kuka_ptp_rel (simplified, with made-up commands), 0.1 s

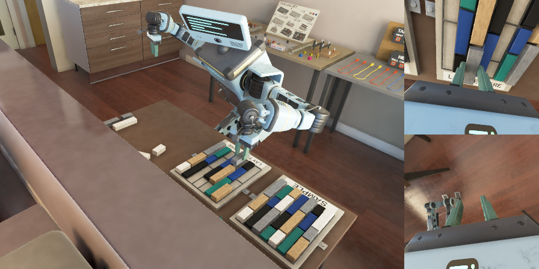R joints 160 86 -93 120 -71 115 -142, 364 -437 166, 0 1 -100, 0 -100 -1, 41. L joints 128 99 -79 117 96 -102 35, 360 519 69, 0 0 -100, 28 -96 0, 27. Torso joints 269. Base. Camera 996 1269 842, -42 -70 -58, -88 47 6

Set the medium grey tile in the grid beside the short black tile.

R: PTP_REL {A1 0.08, A2 -0.04, A3 0.07, A4 -0.06, A5 0.07, A6 0.10, A7 0.01}
L: PTP_REL {A1 1.52, A2 0.10, A3 -2.10, A4 0.13, A5 -0.49, A6 0.46, A7 -0.05}
L: GRIP(19.6)
